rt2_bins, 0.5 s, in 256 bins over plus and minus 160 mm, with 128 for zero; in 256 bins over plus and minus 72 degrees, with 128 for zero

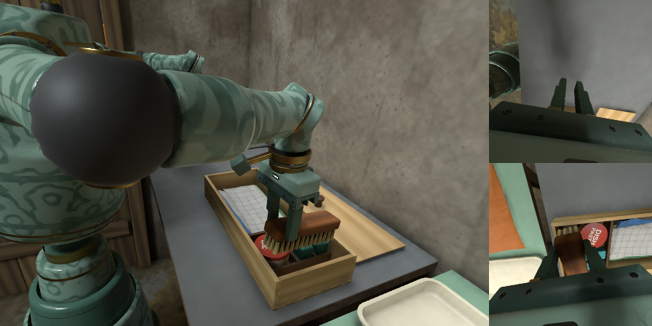R 450 -348 960, 1 2 -100, -22 98 2, 45. L 391 289 986, 1 0 -100, 100 8 1, 16. Base. Camera 242 -729 1263, 30 87 -39, 95 -31 3

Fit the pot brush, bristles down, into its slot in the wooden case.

0 137 122 125 127 129 117 168 128 128 128 128 128 128 217 128 128 128
